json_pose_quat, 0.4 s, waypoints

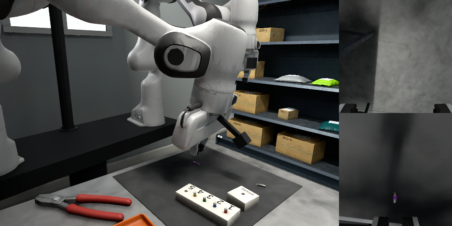R 659 -51 44, -22 -2 -98, 10 -99 0, 14. L 572 314 166, 0 0 -100, 0 100 0, 80. Camera 966 -485 270, -65 71 -26, 74 68 0
{"right": {"position": [0.659, -0.051, 0.044], "rotation": [0.005, 0.992, 0.052, -0.111], "gripper": 0.014}, "left": {"position": [0.572, 0.314, 0.166], "rotation": [0.000, 0.000, 1.000, 0.000], "gripper": 0.080}}

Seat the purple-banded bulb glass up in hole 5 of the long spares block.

{"right": {"position": [0.661, -0.050, 0.029], "rotation": [0.008, 0.985, 0.052, -0.167]}}
